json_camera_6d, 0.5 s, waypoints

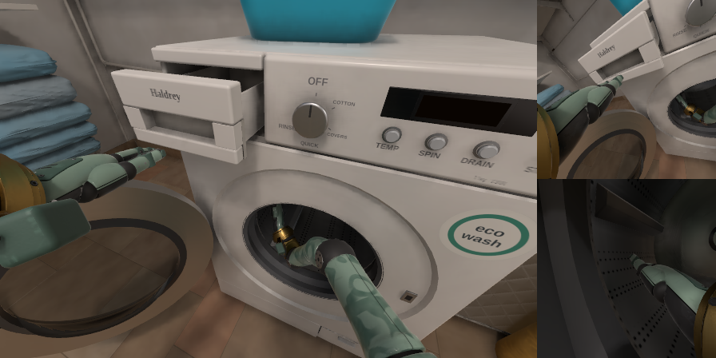R -43 65 629, -91 -39 14, 42 -85 31, 18, tips 47 87 62, 23 119 83, 6 117 97. L -140 40 244, 24 58 78, 22 75 -63, 25, tips 47 -87 62, 22 -120 81, 3 -129 86. Head -22 37. Camera 882, 0 -80 -60
{"right": {"position": [-0.043, 0.065, 0.629], "rotation": [-0.001, -0.346, -0.938, 0.416, -0.853, 0.315], "gripper": 0.018, "thumb": [0.047, 0.087, 0.062], "index": [0.023, 0.119, 0.083], "middle": [0.006, 0.117, 0.097]}, "left": {"position": [-0.140, 0.040, 0.244], "rotation": [0.946, -0.320, -0.053, 0.218, 0.749, -0.625], "gripper": 0.025, "thumb": [0.047, -0.087, 0.062], "index": [0.022, -0.120, 0.081], "middle": [0.003, -0.129, 0.086]}, "head": [-0.377, 0.644]}

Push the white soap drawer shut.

{"right": {"position": [-0.041, 0.167, 0.608], "rotation": [-0.242, -0.507, -0.827, 0.492, -0.799, 0.346], "gripper": 0.024, "thumb": [0.047, 0.087, 0.062], "index": [0.023, 0.121, 0.081], "middle": [0.003, 0.128, 0.086]}, "left": {"position": [-0.129, 0.021, 0.228], "rotation": [0.941, -0.324, -0.094, 0.216, 0.793, -0.569], "gripper": 0.025, "thumb": [0.048, -0.087, 0.063], "index": [0.022, -0.121, 0.081], "middle": [0.003, -0.129, 0.086]}, "head": [-0.377, 0.645]}
